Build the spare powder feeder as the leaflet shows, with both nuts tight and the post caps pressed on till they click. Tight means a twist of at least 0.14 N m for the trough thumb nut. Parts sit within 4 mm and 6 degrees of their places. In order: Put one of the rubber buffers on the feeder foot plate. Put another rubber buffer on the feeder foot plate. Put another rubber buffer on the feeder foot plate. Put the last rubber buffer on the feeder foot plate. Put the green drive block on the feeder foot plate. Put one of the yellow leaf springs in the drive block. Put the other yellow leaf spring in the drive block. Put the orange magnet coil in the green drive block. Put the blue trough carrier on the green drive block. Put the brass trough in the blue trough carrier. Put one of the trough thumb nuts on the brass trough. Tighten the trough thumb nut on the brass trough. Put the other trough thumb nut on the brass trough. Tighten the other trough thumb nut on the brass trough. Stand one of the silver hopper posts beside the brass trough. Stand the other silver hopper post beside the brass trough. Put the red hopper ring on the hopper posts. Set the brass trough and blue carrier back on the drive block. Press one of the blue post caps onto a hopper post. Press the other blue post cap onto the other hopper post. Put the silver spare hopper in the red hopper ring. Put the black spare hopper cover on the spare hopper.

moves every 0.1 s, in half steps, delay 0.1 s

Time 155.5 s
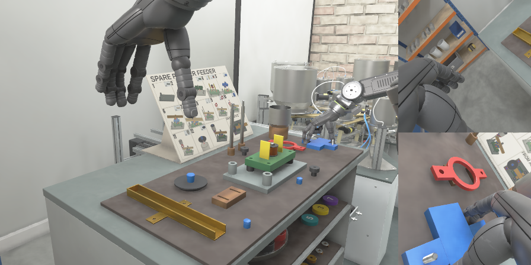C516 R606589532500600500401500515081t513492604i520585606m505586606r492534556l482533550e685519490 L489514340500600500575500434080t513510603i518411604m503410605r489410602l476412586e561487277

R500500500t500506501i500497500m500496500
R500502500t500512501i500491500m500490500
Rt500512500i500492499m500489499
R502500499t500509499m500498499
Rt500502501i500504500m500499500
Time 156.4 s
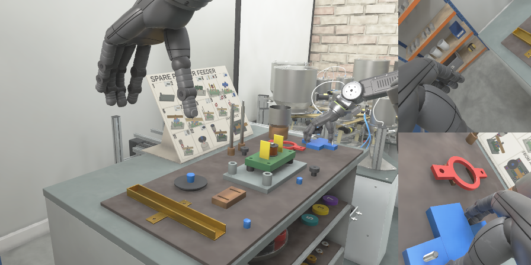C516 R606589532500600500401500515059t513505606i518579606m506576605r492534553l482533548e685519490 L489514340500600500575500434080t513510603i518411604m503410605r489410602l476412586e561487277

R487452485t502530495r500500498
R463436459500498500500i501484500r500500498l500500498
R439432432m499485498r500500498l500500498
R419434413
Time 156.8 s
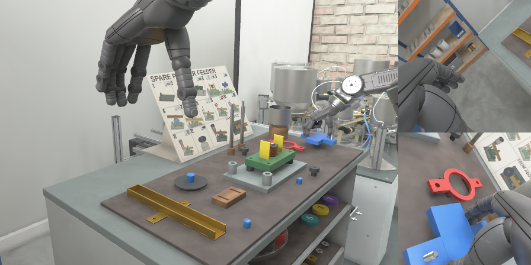C516 R602581528500600500401500514058t513506605i518578606m506575605r492534551l482534546e686518490 L489514340500600500575500434080t513510603i518411604m503410605r489410602l476412586e561487277

R409438403500498500500t501530495r500500498l500500498
R404440401
R406442400500498500500m498486498r500500498l500501499
R406442400
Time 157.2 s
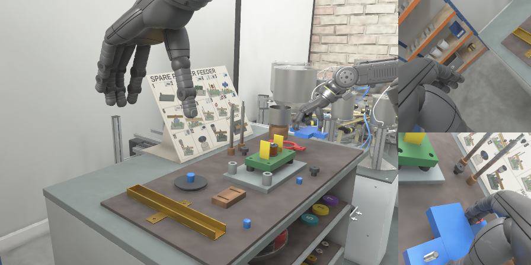C516 R586571512500600500401500514058t512506605i518578606m507575605r492534549l482534544e681518493 L489514340500600500575500434080t513510603i518411604m503410605r489410602l476412586e561487277

R406442400e430488537
R406440400498498501500t502530495r499501499l500501499e418486539
R406442400e408480535
R408442400e397480532
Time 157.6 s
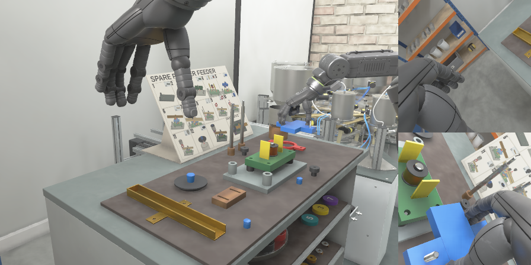C516 R571562496501600500401501513058t512506605i518578606m507575605r491535548l482535543e668516499 L489514340500600500575500434080t513510603i518411604m503410605r489410602l476412586e561487277

R408446400501498502500e391474527
R412466405501498502500i501485500r500501499e390482522
R420490413
R444516437
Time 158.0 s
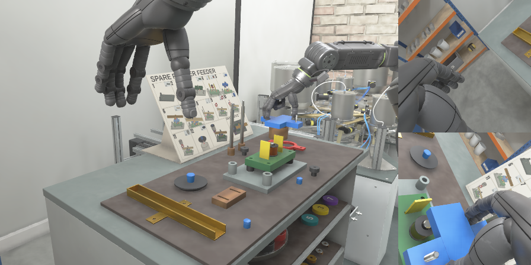C516 R556556481500600500401500512058t512506605i518578606m507575605r491536547l482535543e650513503 L489514340500600500575500434080t513510603i518411604m503410605r489410602l476412586e561487277

R471530465
R492534486
R501530496
R504520499
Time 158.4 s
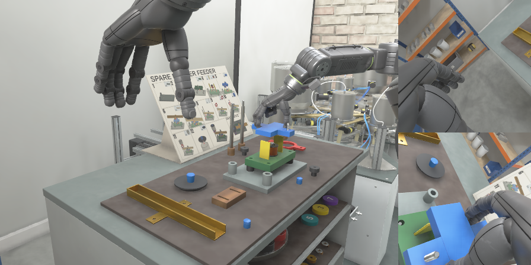C516 R552561476500600500401500512058t512506605i518578606m507575605r491536547l482535543e645515503 L489514340500600500575500434080t513510603i518411604m503410605r489410602l476412586e561487277

R502510499
hold
hold
hold
Rt503529495i502485500m497485498
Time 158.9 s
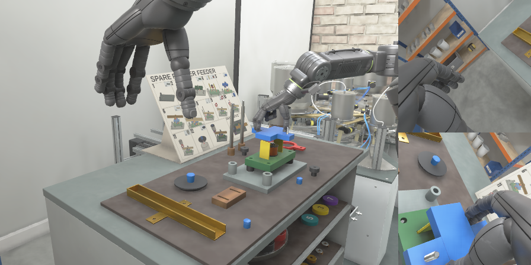C516 R552562476500600500401500512058t512506605i518578606m507575605r491536547l482535543e645516503 L489514340500600500575500434080t513510603i518411604m503410605r489410602l476412586e561487277

hold
hold
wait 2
R504498501
hold
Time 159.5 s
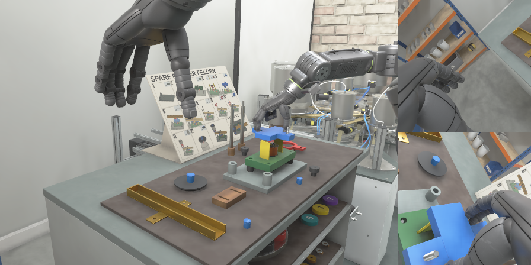C516 R552562476500600500401500512058t513506605i519578606m506575605r491536547l482535543e645516503 L489514340500600500575500434080t513510603i518411604m503410605r489410602l476412586e561487277

hold
hold
hold
R499500498507494496500
R499502496514490492500
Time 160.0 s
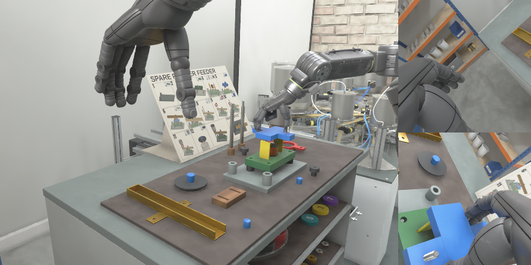C516 R552562477500600500401500512058t513506605i519578606m506575605r491536547l482535543e645516503 L489514340500600500575500434080t513510603i518411604m503410605r489410602l476412586e561487277

R499504496514490490500t501530495i502485501m497486498
R499506498
R499506498
R502508499
